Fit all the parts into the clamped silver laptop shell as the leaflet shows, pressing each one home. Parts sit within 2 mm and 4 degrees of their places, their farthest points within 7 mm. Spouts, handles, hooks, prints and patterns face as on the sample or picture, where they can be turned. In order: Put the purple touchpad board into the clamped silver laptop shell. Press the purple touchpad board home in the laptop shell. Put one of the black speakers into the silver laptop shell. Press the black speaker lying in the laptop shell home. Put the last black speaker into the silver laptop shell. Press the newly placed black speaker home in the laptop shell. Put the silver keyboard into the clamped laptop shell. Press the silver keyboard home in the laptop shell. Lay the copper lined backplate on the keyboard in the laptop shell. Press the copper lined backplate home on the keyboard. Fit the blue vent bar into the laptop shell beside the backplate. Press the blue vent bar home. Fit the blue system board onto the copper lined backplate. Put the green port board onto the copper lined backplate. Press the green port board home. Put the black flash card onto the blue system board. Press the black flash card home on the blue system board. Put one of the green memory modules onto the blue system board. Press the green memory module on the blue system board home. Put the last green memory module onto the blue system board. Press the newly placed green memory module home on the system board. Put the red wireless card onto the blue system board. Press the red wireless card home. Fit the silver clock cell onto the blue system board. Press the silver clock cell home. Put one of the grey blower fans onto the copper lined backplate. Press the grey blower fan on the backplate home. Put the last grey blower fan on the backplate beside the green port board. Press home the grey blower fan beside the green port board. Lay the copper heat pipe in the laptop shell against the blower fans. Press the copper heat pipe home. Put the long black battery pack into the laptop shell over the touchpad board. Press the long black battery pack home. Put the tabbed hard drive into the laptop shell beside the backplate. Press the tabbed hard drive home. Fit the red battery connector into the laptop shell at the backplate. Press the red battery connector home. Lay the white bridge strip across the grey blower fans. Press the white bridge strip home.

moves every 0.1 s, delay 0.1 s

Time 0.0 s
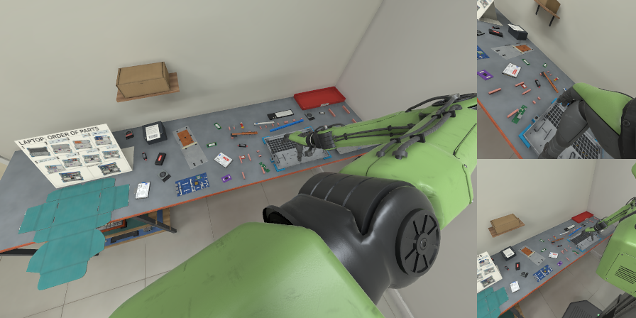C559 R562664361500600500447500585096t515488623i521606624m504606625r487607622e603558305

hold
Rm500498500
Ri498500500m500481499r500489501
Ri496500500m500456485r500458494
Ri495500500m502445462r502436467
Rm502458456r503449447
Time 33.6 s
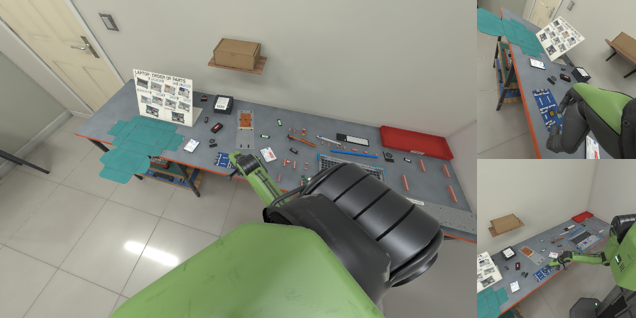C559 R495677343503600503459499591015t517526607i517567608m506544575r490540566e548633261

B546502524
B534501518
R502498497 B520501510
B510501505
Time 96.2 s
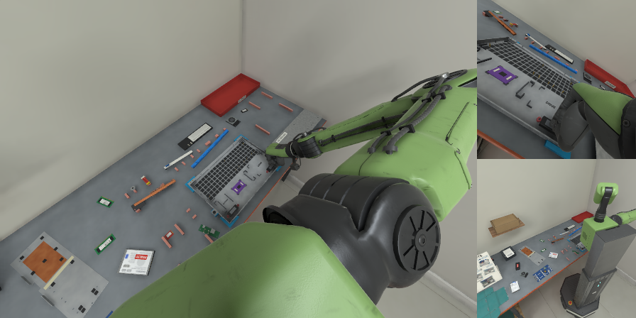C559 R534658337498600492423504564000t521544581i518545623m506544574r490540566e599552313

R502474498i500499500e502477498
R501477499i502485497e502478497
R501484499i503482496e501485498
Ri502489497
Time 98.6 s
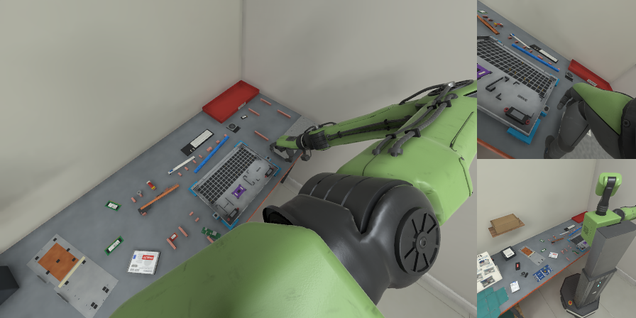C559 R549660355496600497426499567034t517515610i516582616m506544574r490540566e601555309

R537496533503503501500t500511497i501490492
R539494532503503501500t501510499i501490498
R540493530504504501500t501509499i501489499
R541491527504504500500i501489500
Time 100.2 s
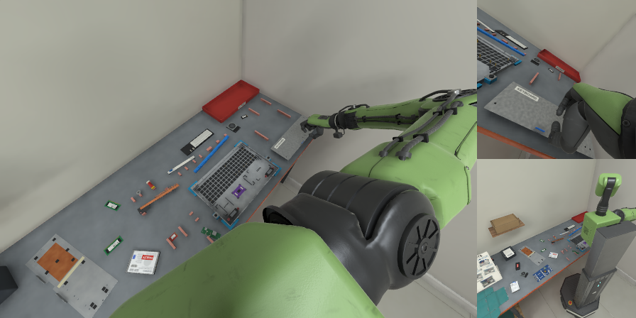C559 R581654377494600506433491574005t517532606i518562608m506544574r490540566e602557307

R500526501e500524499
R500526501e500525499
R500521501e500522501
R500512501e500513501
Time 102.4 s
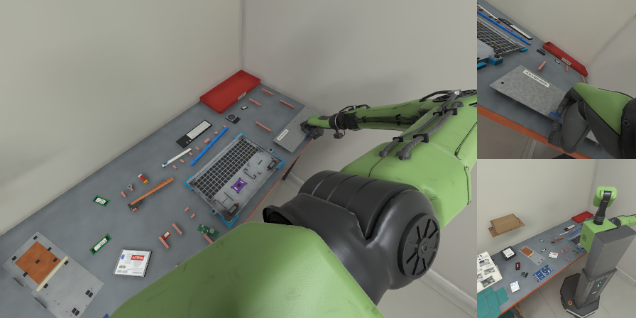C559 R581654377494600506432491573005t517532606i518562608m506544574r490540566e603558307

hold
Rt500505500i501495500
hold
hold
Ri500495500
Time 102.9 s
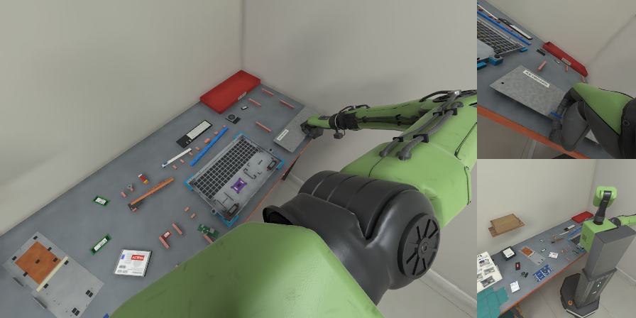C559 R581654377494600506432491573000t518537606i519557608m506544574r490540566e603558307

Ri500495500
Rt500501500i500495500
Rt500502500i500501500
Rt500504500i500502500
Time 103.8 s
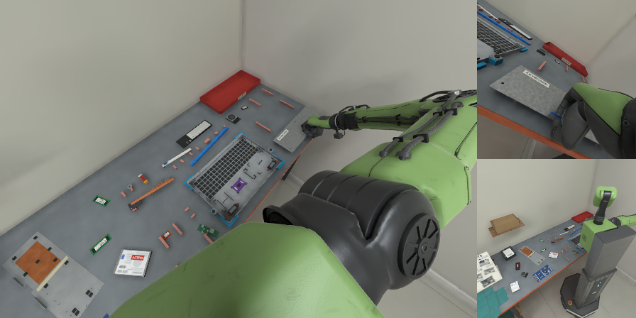C559 R581654377494600506432491573000t518540606i519554607m506544573r490540565e603558306

Ri501495497m500500497r500500497
R499497500i501495498m500500497r500500497
R499496500m500500497
Rm500500497r500500497
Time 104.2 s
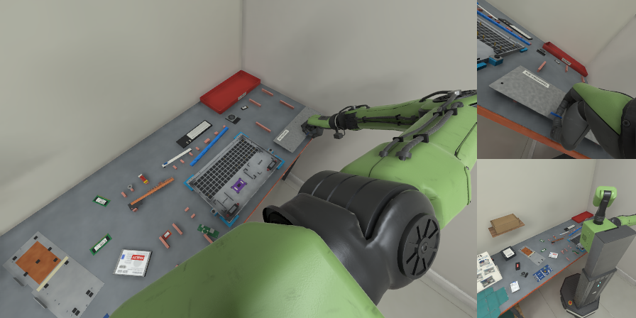C559 R581654377494600506432491573000t518540606i519553608m506544569r490540562e602557307

Rm500500497r500501497
R500499500
Ri501495497m500500497r500501497
hold
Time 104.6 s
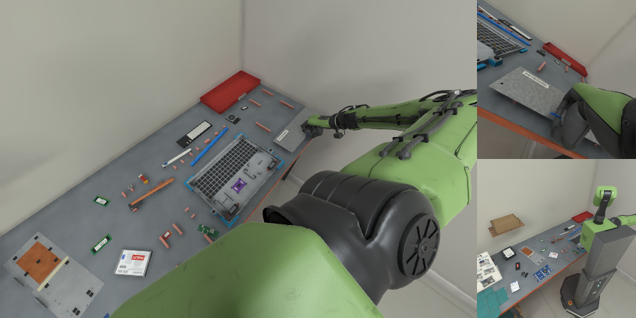C559 R581654377494600506432491573000t518540606i519553608m507544566r490541558e602557307

Rt501507496i501493496m500501497r500501498
Rt502514492i503488492m500501499r500501500
Rt503520486i504482486
Ri504481486r500501500
Rt504521485i505480485m500500499
Rr500501499
hold
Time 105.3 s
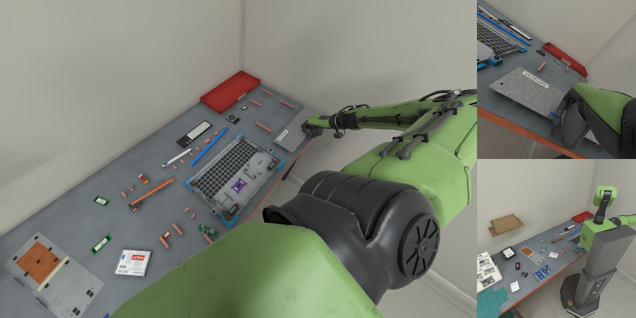C559 R581653377494600506432491573000t518541606i519553608m507545563r490543556e602557307

R500499499
R500494499e501494499
R500487499e500487499
R500479500e500480501
R499474500e499476501
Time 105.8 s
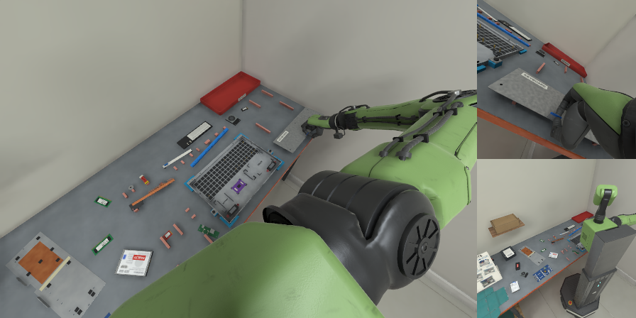C559 R581654377494600506432491573000t517541606i519553609m507545563r490544556e602556306

R499474499e500476501
R500479499e501479499
R500488499501500500500e501489498
hold
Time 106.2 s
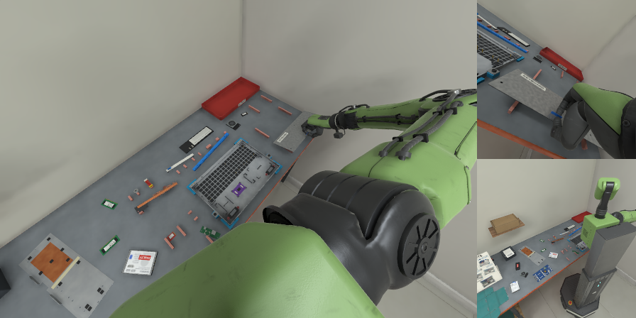C559 R581654377494600506432492573000t517541606i519553609m507545563r490544556e603557306

hold
hold
B500500507
Ri505480483 B500500523
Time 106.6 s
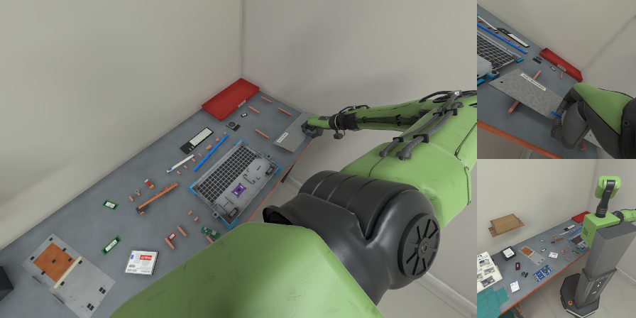C559 R581654377494600506432491573000t517541606i519553609m507545563r490544556e602558307

B500500541
R497499501 B500500551
B500500548
B500500533
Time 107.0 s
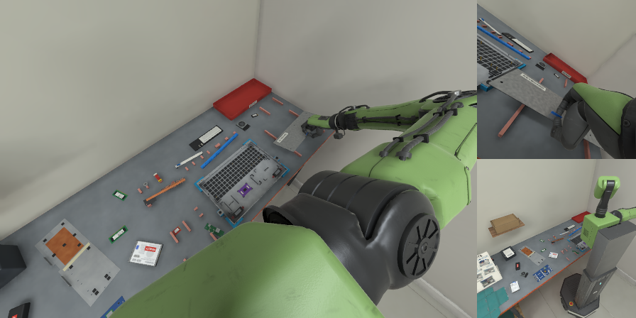C559 R581654377494600506432491573000t517541606i519553609m507545563r490544556e602558306

R501499499 B498500515
R503499498 B491500510
Rt504520486i505480482 B479500519
R500499499501500500500 B465499534
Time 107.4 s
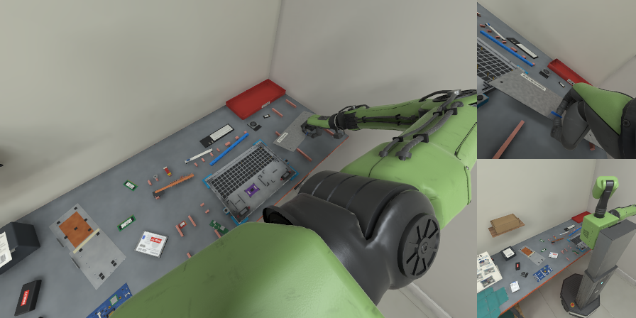C559 R581654376494600506432492573000t517541606i519553609m507545563r490544556e603557306

B453498546
B444497555
R500498499 B437497561
B433496565
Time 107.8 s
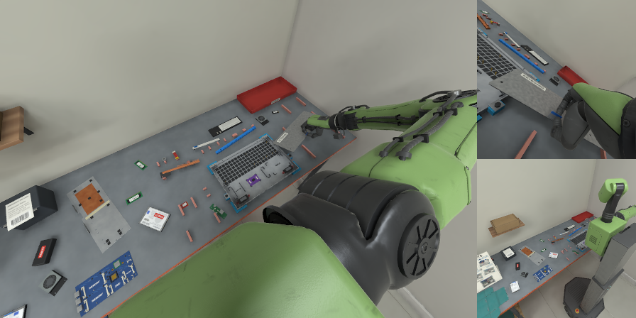C559 R581654377494600506432491573000t517541606i519553609m507545563r490544556e603557306

R500499500 B432496567
B434496566
B438496561
B444497555
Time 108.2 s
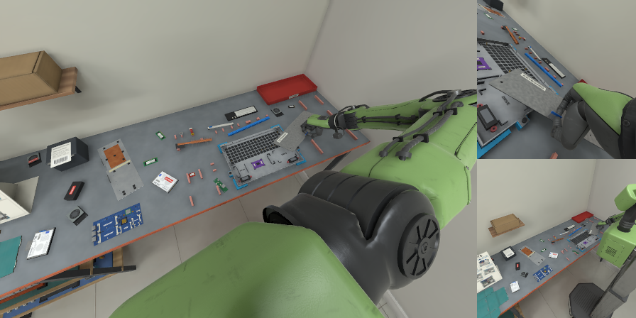C559 R580654377494600506432491573000t517541606i519553609m507545563r490544556e602557306

B454498545
B466499533
R500500501 B479499521
R500501502 B491499509
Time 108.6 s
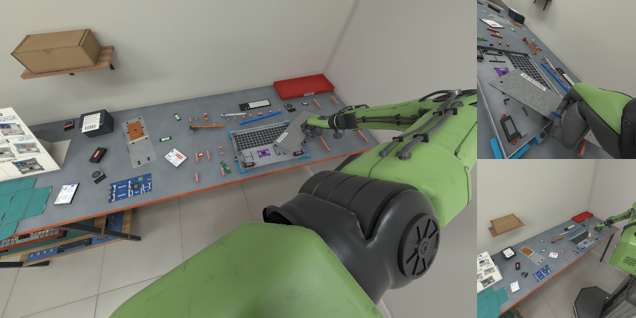C559 R580654377494600507432491573000t517541606i519553609m507545563r490544556e602557307

hold
R500500501
hold
hold
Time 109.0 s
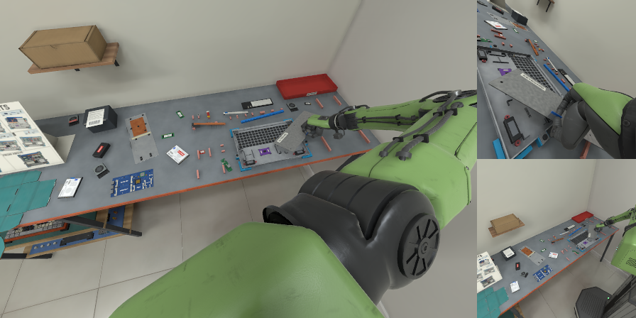C559 R581654377494600506432491573000t517541606i519553609m507545563r490544556e603558306

B500500500
R496500502501502500500
R491501504503505501500
R486501506504508501500
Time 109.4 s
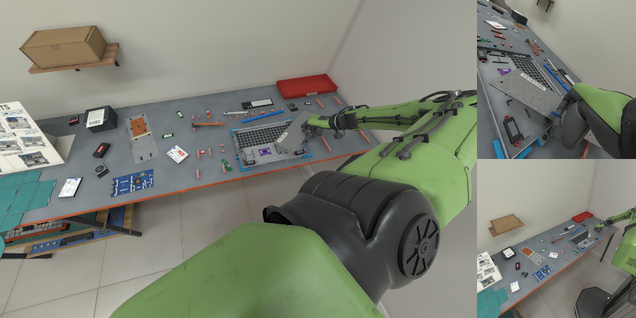C559 R580654377494600507433491574000t517541606i519553609m507545563r490544556e603558306

R483501507505510501500
R481501507506510501500
R481501507506510501500
R482500506506511501500t503519487i505479481
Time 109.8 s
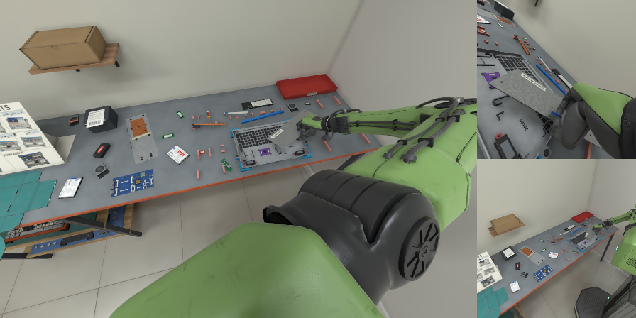C559 R573655380494599515444484581000t517541606i519553609m507545563r490544556e604562303

R482499505506511502500
R481499503506510502500
R481498502505510502500
R481498501505510501500
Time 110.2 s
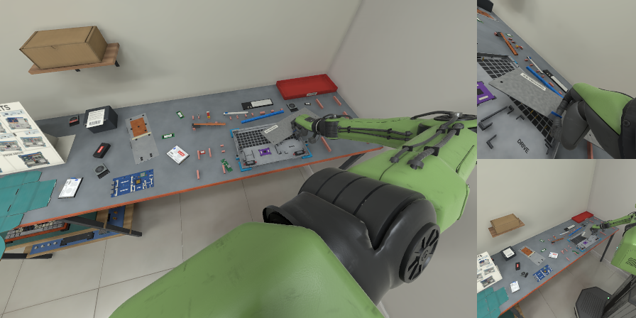C559 R567655382495597522455478587000t517541606i519553609m507545563r490544556e605567300

R480498501505510501500
R479498499505510501500
R479497498504509502500
R478498496503509502500
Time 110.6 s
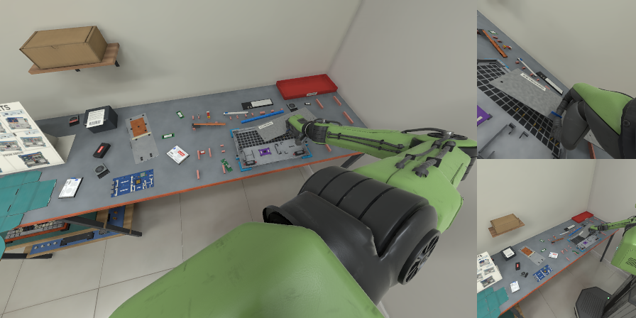C559 R559654382497596529469472591000t517541606i519553609m507545563r490544556e604576295

R476498495503509501500
R473498494502508501500
R471498493502507501500
R468498490500506501500
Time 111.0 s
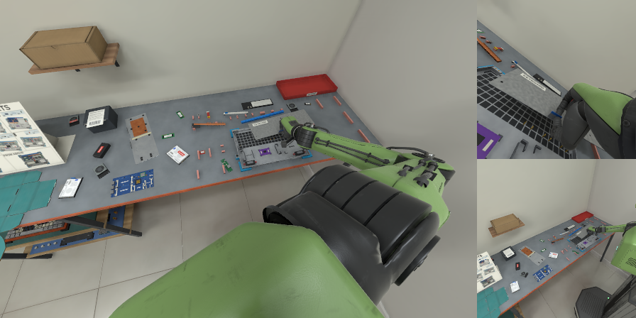C559 R550654380499595532481468593000t517541606i519553609m507545563r490544556e601588290

R465498489499505501500
R467498490499504501500
R474498493499502501500
R485498496
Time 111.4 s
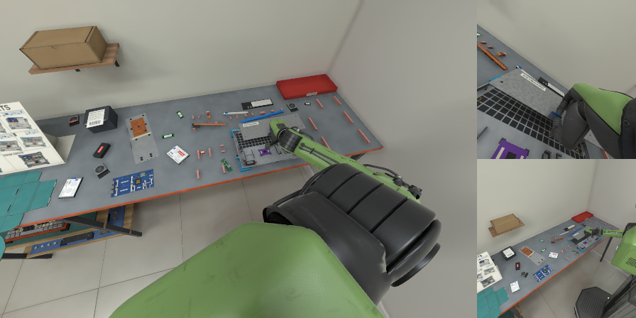C559 R536653376500595530489470595000t517541606i519553609m507545563r490544556e590607285

hold
Rt504519488
hold
hold
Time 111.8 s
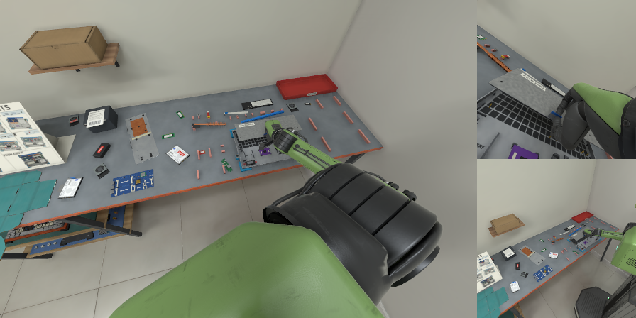C559 R533653375500595530489470595000t517541606i519553609m507545563r490544556e588608284

hold
hold
R501498501
hold
hold
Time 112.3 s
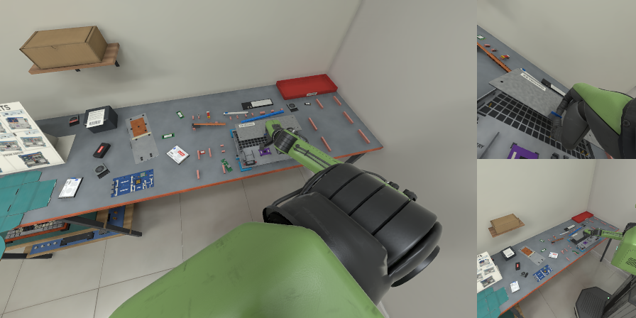C559 R533653375500595530489470595000t517541606i519553609m507545563r490544556e589608284

Ri506479480
hold
R499501500e499504501
R499507500e499511501
R500516500e500518501
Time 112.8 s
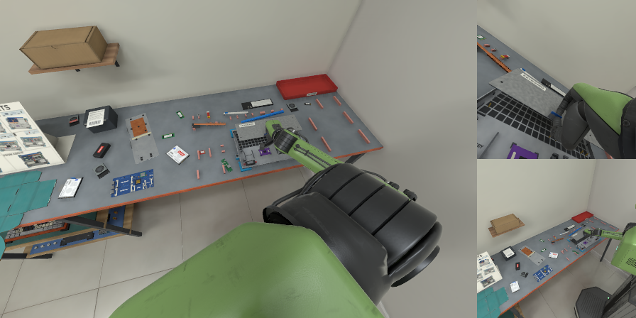C559 R533653375500595530489470595000t517541606i519553609m507545563r490544556e589609285

R500522500e500523501
R501523500e500524501
R500519500e500521501
R500511500e499513501
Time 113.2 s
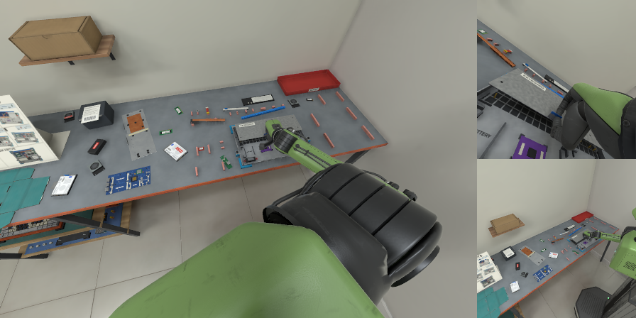C559 R533653375500595530489470595000t517541606i519553609m507545563r490544556e589608284

hold
R500498501
hold
hold
